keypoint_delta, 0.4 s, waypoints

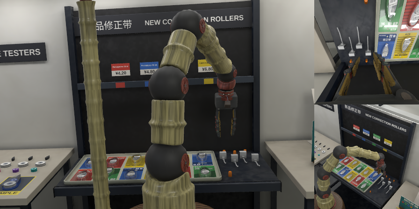R 286 420 1579, 1 97 23, -100 0 6, 48. Base. Camera 566, -1 18 98, 100 5 0

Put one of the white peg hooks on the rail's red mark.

R493549524500498507500498507 B500500500
